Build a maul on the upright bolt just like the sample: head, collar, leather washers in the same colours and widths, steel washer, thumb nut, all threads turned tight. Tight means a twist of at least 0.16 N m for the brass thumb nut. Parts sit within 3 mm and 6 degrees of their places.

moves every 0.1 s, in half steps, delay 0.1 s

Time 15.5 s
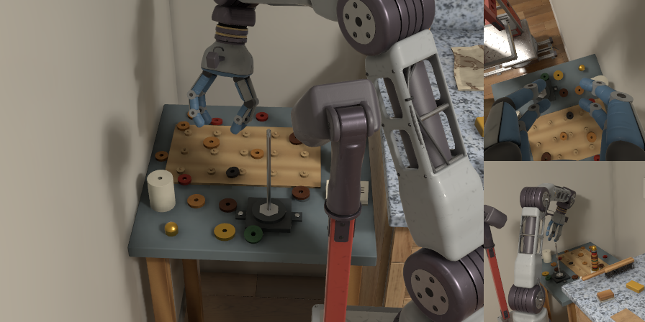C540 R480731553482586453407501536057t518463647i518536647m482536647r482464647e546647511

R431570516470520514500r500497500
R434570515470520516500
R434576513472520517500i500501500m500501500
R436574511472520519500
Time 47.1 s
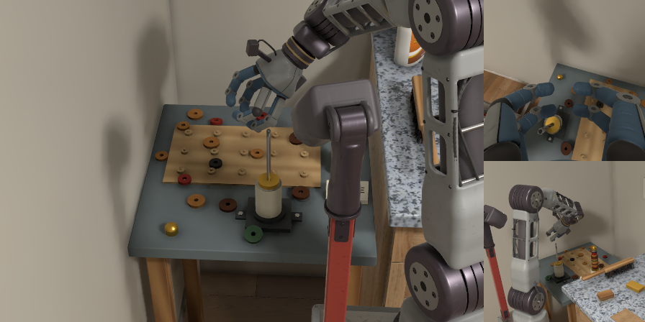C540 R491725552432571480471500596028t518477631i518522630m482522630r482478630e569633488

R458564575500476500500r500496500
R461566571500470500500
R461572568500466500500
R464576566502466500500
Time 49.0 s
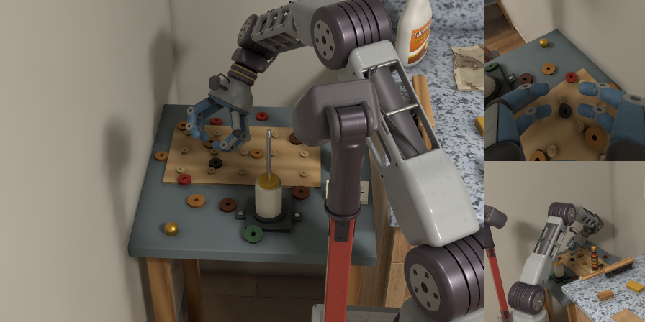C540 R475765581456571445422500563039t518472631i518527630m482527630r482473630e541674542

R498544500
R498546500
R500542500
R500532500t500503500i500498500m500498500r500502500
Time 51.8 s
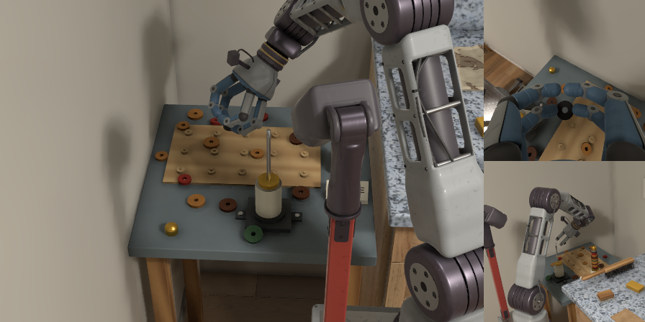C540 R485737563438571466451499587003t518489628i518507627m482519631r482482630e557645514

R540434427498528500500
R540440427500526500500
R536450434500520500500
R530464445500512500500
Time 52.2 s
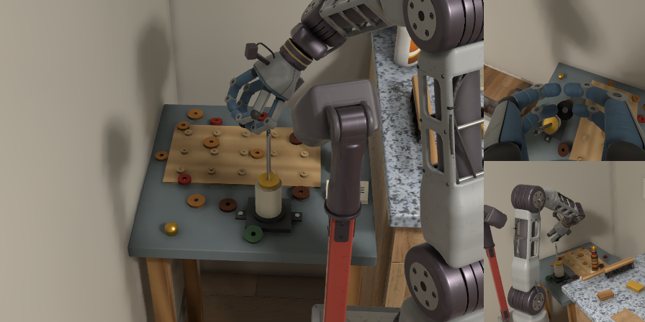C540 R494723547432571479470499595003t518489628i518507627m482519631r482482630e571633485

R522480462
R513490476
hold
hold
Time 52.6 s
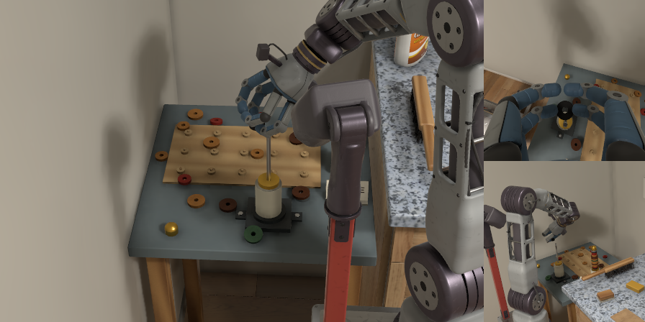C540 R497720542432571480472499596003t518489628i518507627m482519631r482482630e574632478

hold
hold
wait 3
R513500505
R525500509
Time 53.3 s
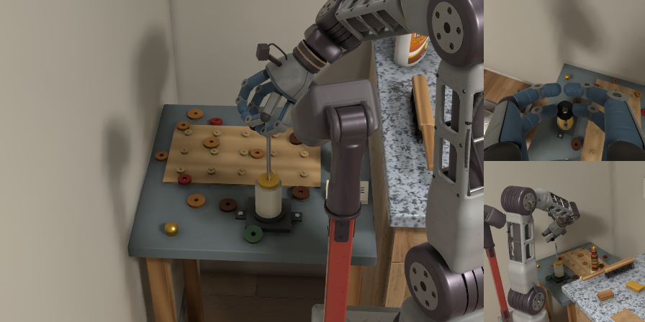C540 R497720542432571480471500596003t518489628i518507627m482519631r482482630e574632478

R529502510
R523502507
R514506503
R504512501
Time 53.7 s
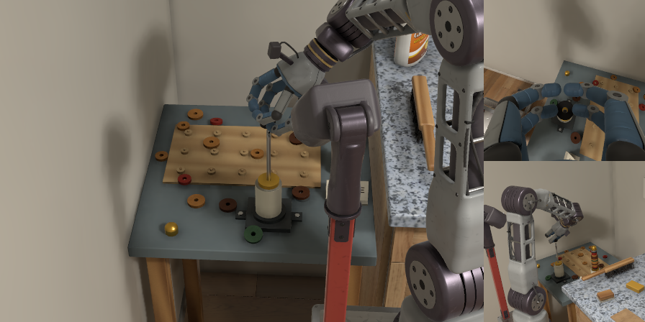C540 R502720544432570480471499596003t518489628i518507627m482519631r482482630e575631478

R500516500
R500514500
R500514500
R500516500
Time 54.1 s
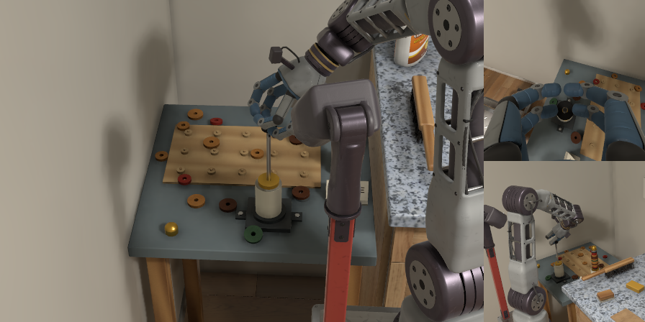C540 R502723544432571480472500596003t518489628i518507627m482519631r482482630e574632479

R500520500
R502524500500502502500
R502536502499502506500
R502548500496500507500
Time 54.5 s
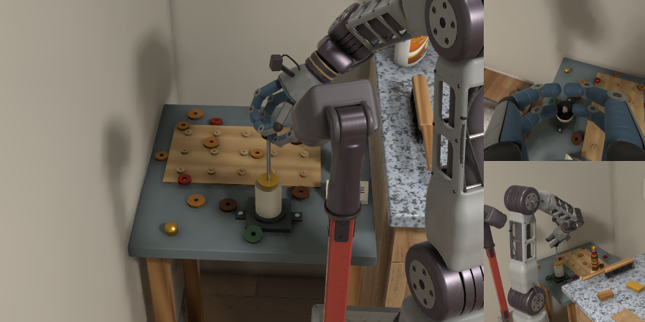C540 R502728544431569480472499596003t518489628i518507627m482519631r482482630e573632483

R502566500496500511500
R502576500497500514500
R504584503497500514500
R504580501498500512500
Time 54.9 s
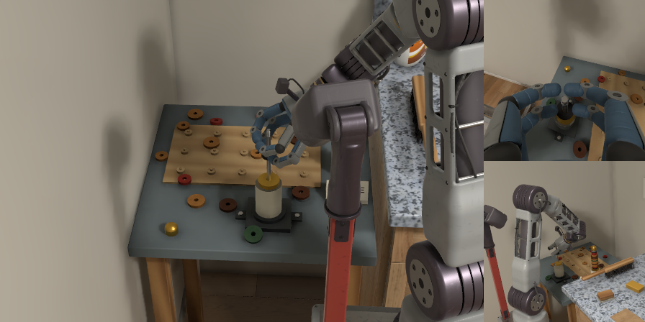C540 R503743544425563478472500596003t518489628i518507627m482519631r482482630e570635495

R502562500
R500540500
R500522500t500496501i500505501m500496497r500503498
R502512500t500489503i500513503m500503499r500496500
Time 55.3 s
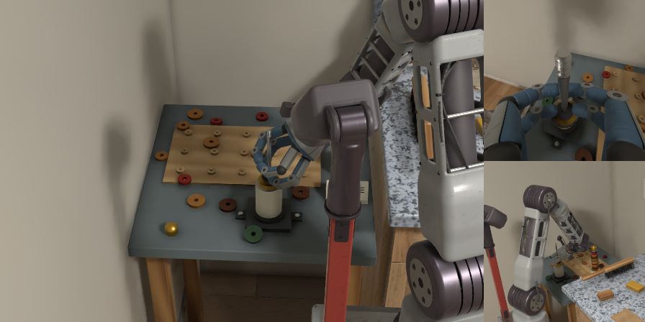C540 R503752544423560478472500596004t518488628i518508627m482519630r482482630e568639504

Rt500485503i500519503m500508500r500491500
R500502500t500488503m500509501r500490501
Rt500493501i500510501
Rr500497500
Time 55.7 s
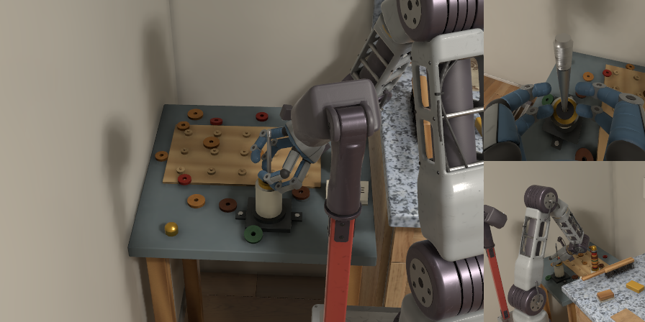C540 R503753544423560478472499596036t518473632i518525630m482527631r482473630e568639504

Rm500501500
R500498500t500500499
R500492500
R500482500
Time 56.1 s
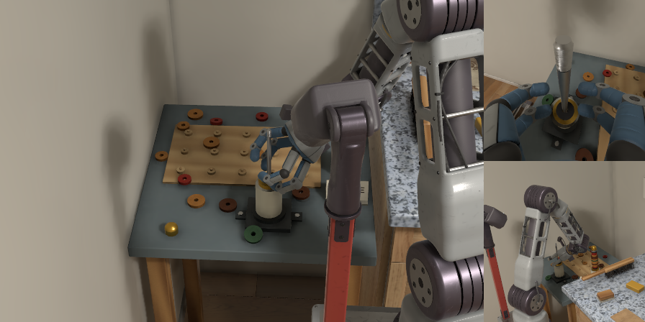C540 R503753544423560478472500596039t519472631i518527630m482528631r482472630e568639504

R500470500
R511456504498500500500
R533440509
R552426515496500499500
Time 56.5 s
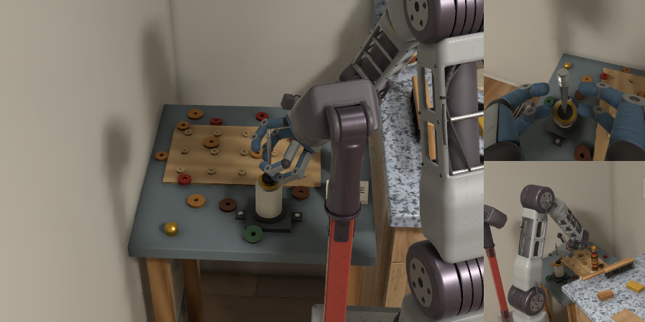C540 R506744545423560478472500596039t519472631i518527630m482528631r482472630e571636498

R559416519496498497500
R547420530495498497500
R523428546495500497500
R491460563495500497500
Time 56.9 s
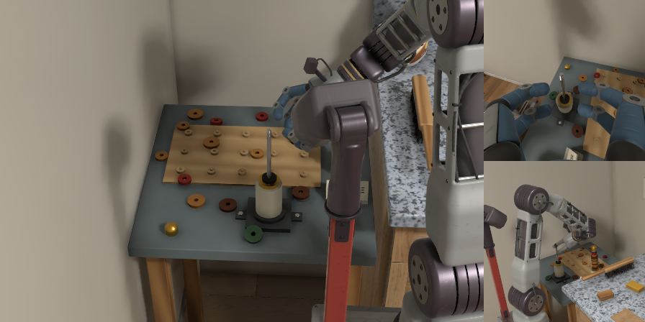C540 R515728551425561476472504596039t519472631i518527630m482528631r482472630e575634491

R459500571495500497500
R439536577495500497500
R433548576495500497500
R437552577496500499500
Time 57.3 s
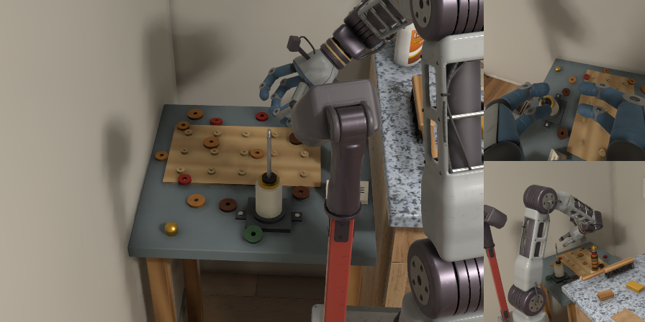C540 R505732566426562473472508596039t519472631i518527630m482528631r482472630e570639507

R440554580496500499500
R444554580496500497500
R446554583495500497500
R448552583
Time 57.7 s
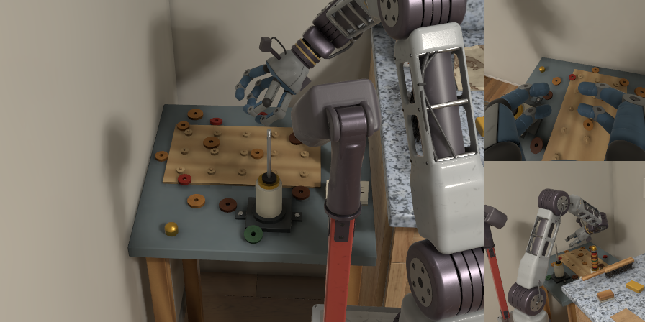C540 R493742582428562470471512595039t519472631i518527630m482528631r482472630e561651525

R449552585496502499500
R453550586496502497500
R455550589495500497500
R457550589496500497500
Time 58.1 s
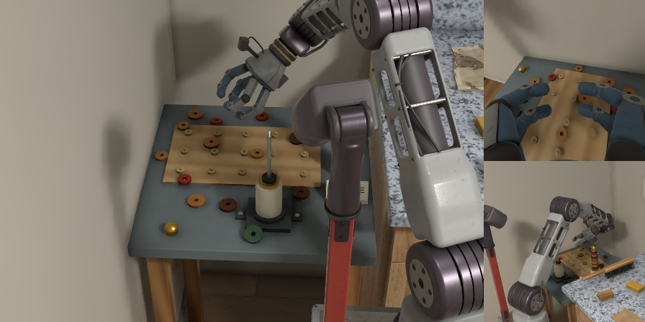C540 R483753599429563467471516594039t519472631i518527630m482528631r482472630e554667542

R458550591496502497500
R462546586496502499500
R467540581496500499500
R474530564
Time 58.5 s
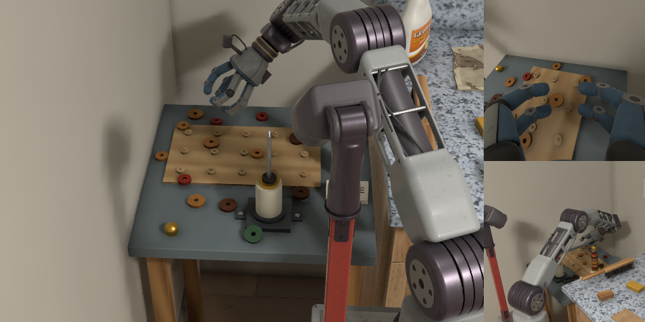C540 R476761615430563466471520594039t519472631i518527630m482528631r482472630e550683552

R483520543
R491508523
R496504509
hold
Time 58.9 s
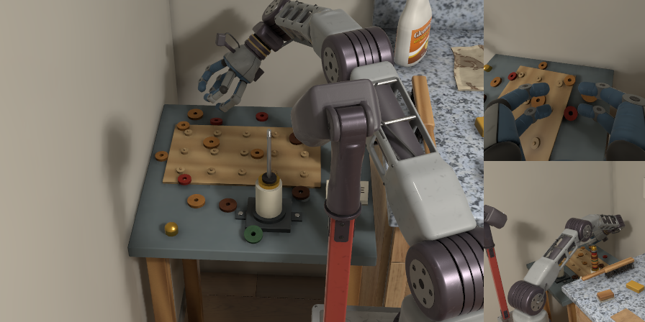C540 R473765623430563465471520594039t519472631i518527630m482528631r482472630e547698559

hold
hold
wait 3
R500514500
R500528500
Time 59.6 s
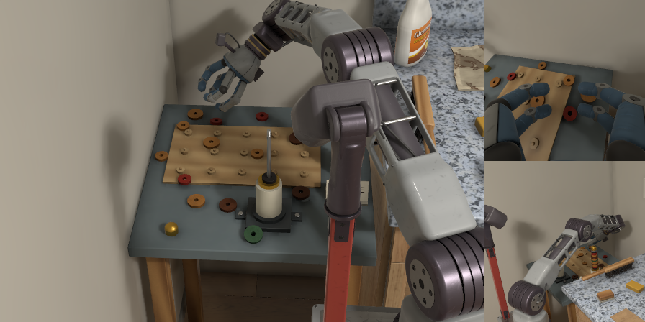C540 R473766623430563466471520594039t519472631i518527630m482528631r482472630e547698559

R498542500
R498544500
R500542500
R500532500t500502500i500498500m500498500r500501500
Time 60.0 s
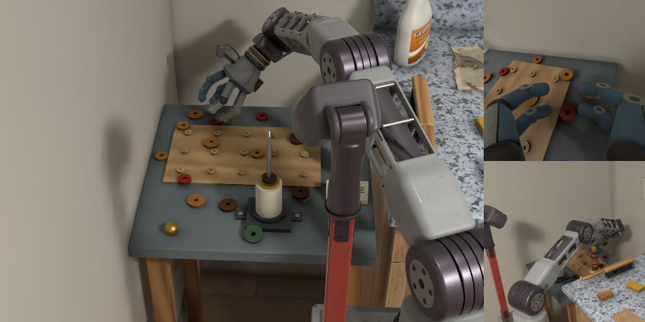C540 R473774623430563465471520594039t519472631i518527630m482528631r482472630e546703561

R500522500t500506500i500495500m500495500r500505500
R500514500t500509500i500492500m500491500r500508500
Rt500510500i500489500m500489500r500511500
Rt500508500i500488500m500488500r500512500
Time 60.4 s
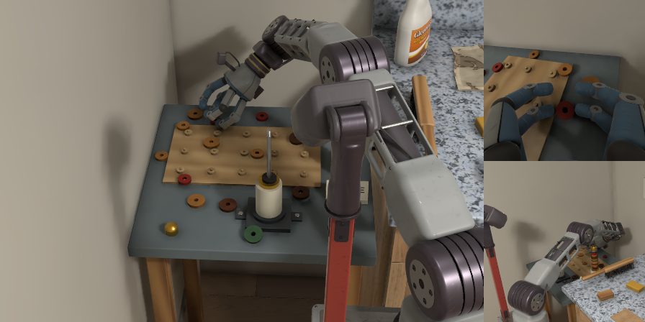C540 R473777623430563466471520594023t519481631i518520631m482520631r482479630e546704561

Rt500506500i500495500m500499500r500504500
Rt500505500i500495500m500501499r500499499
Rt500495500i500499499m500495498r500504498
Rt500495498i500496497m500491496r500508496
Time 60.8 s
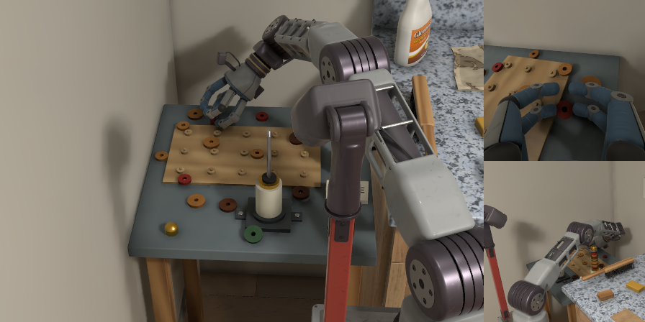C540 R473777623430563466471520594010t519486631i518513630m482520631r482480631e546704561

Rt500497498i500495497m500489496r500510496
R500498500
R500492500
R500482500
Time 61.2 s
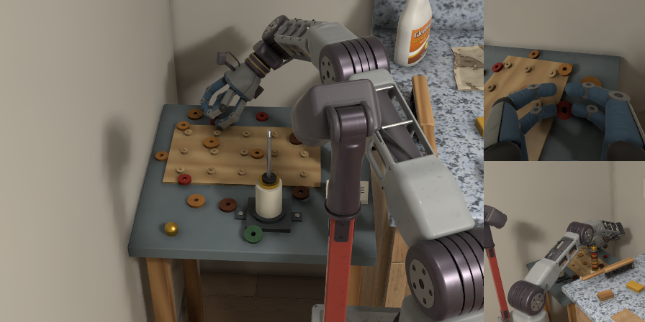C540 R473777623430563466471520594009t518483629i518508628m482517631r482481631e546704561

R500472500
R502464490
R509458467502500500500
R516446444504500499500
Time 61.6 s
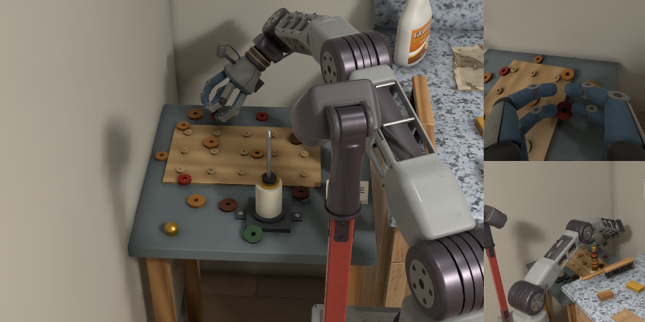C540 R473770620430563466472519594009t518483629i518508628m482517631r482481631e547697559

R521436427506500499500
R523432417506500499500
R527432412506500499500
R527432412507498497500
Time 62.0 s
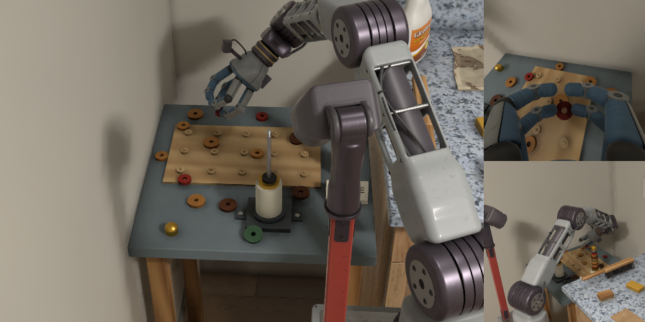C540 R477759607430564469472515595009t518483629i518508628m482517631r482481631e550678549

R527432412505498497500
R525434411505500497500
R527436412506500499500
R527438410506498499500
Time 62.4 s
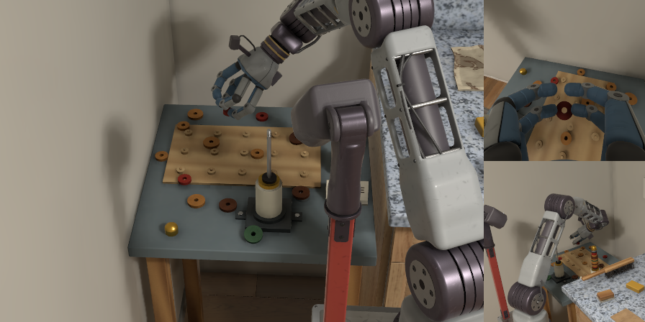C540 R483745589431567472473512595009t518483629i518508628m482517631r482481631e555658532

R527438410506498499500
R527440408507500497500
R528442406507500497500
R528444404504498499500
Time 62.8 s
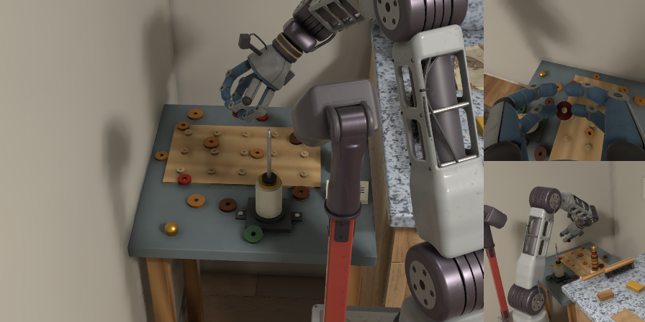C540 R489732568431569476473506596009t518483629i518508628m482517631r482481631e563640507

R528446404504498499500
R527452408506500499500
R524460415506500499500
R521472431504498499500
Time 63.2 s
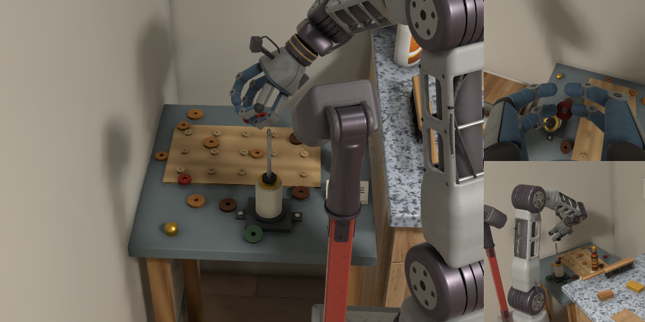C540 R494723551431570479473502596009t518483629i518508628m482517631r482481631e569634491

R514484452504498499500
R508496471
hold
hold
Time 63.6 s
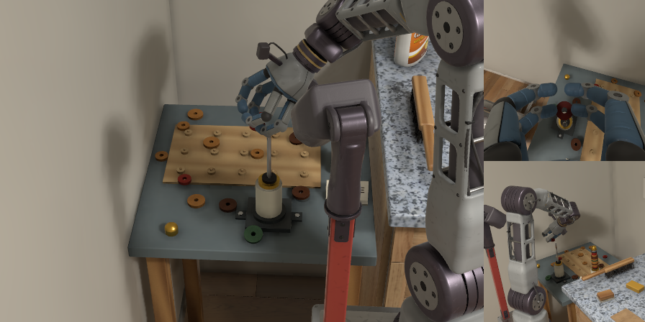C540 R497720542432570480472500596009t518483629i518508628m482517631r482481631e574632478

hold
hold
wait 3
R513498505
R525498509
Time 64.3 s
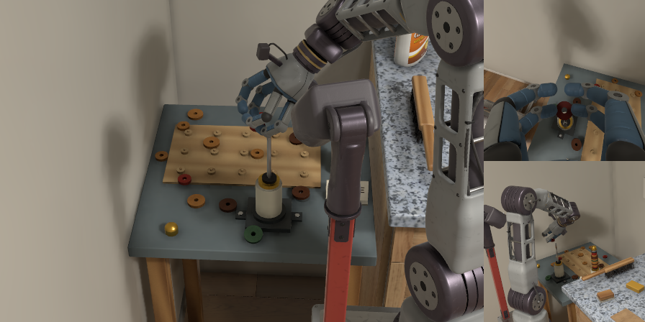C540 R497720542432570480472500596009t518483629i518508628m482517631r482481631e574632478

R529500510
R521502506
R513504505
R504508501
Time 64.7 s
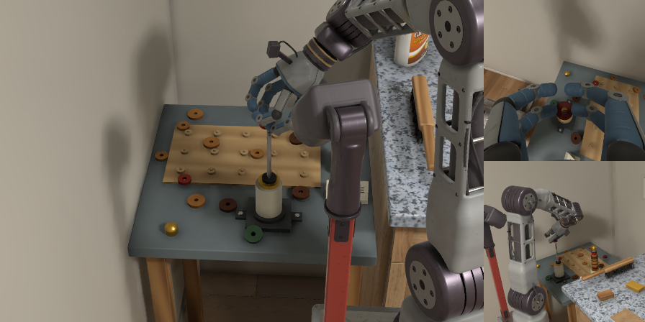C540 R502720544432570480472500596009t518483629i518508628m482517631r482481631e575632478

R500512500
R500514500
R500516500
R500516500
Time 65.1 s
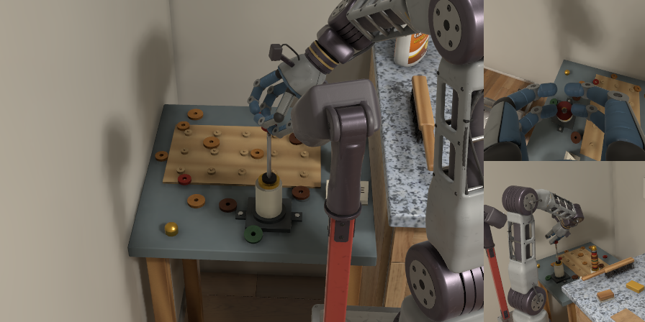C540 R502722544432570480472500596009t518483629i518508628m482517631r482481631e574632479

R500520500
R500524500
R500536500
R500548500
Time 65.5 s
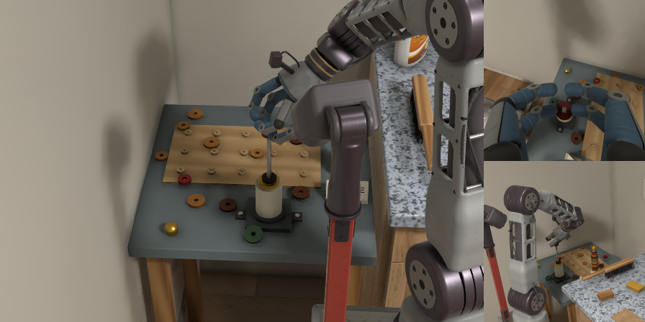C540 R502726544432570480472500596009t518483629i518508628m482517631r482481631e573632481

R500562500
R500570500
R500576500
R500574500
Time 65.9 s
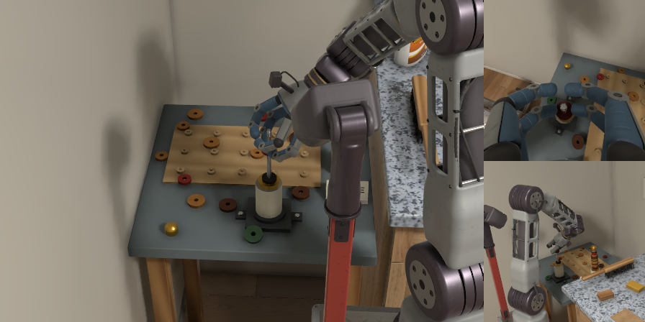C540 R502738544432570480472500596009t518483629i518508628m482517631r482481631e571633488

R500558500
R500538500m500492496
R500520500t500497500i500505501m500496497r500505497
R500512500t500493501i500513502m500504499r500497499
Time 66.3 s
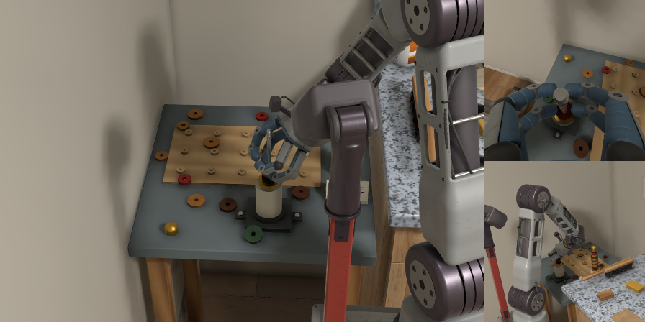C540 R502750544432570480472500596009t518483629i518508628m482517631r482481631e568636497

Rt500490503i500518503m500509500r500492500
Rt500492502i500515502m500510500r500491500
hold
hold
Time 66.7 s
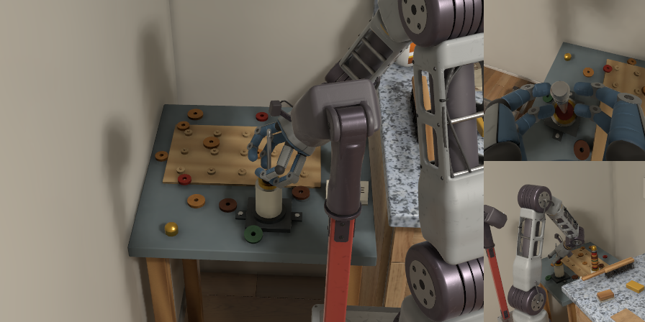C540 R502751544432570480472500596033t519474631i518523630m482524630r482476630e567636498

Rm500501500
R500496500
R500492500
R500482500
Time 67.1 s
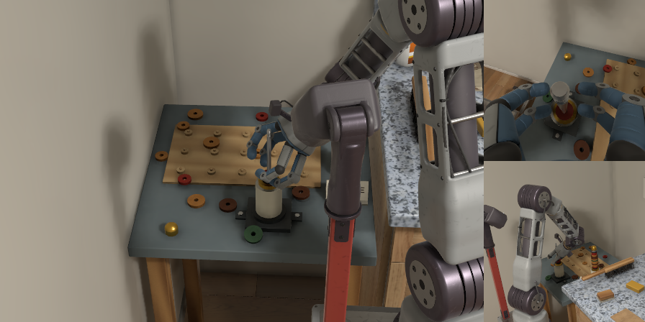C540 R502751544432570480472500596038t519473631i518527630m482528630r482472630e568636497

R500472500
R515458505500498500500
R542446513500496500500
R564436528500492500500
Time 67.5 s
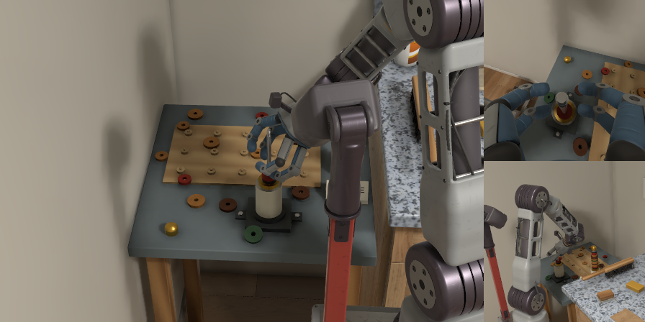C540 R503746544432571480471500596038t519473631i518527630m482528630r482472630e569635494

R569428541500486500500
R545442560500484498500
R504468578500484498500
R468508587500484500500
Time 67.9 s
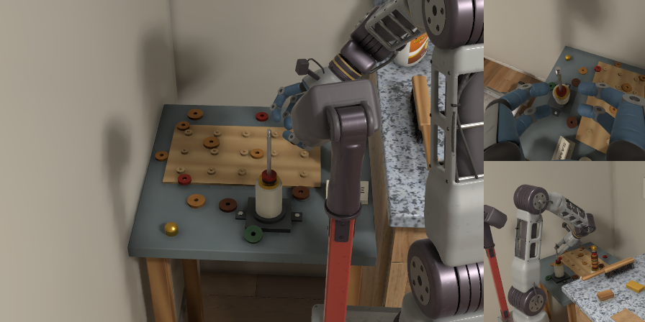C540 R515732554434571474463500593038t519473631i518527630m482527630r482472630e573635496

R448540585500486500500
R443562578
R446574572500498500500
R457582571
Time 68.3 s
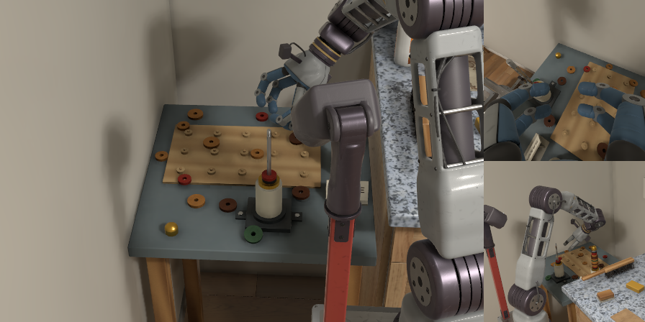C540 R505740571437571469456500590038t519473631i518527630m482527630r482472630e565645517

R463586570
R472584568
R479576559
R488562547
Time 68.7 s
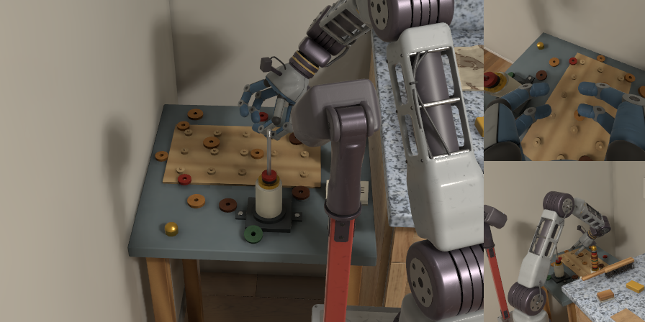C540 R498757584437571468455501589038t519473631i518527630m482527630r482472630e559657533

R493542531
R496522518
R498508508
hold
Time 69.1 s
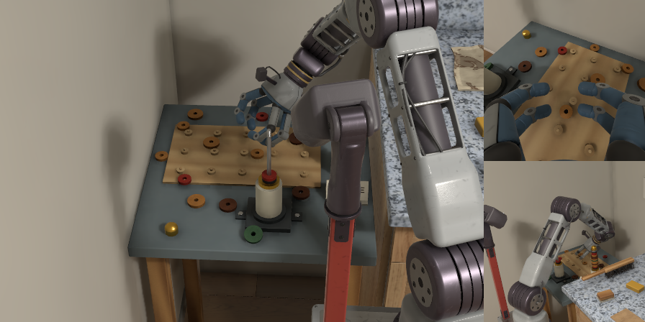C540 R497764590437571468456500590038t519473631i518527630m482527630r482472630e558662538

hold
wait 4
R500516500
R500530500
R500544498
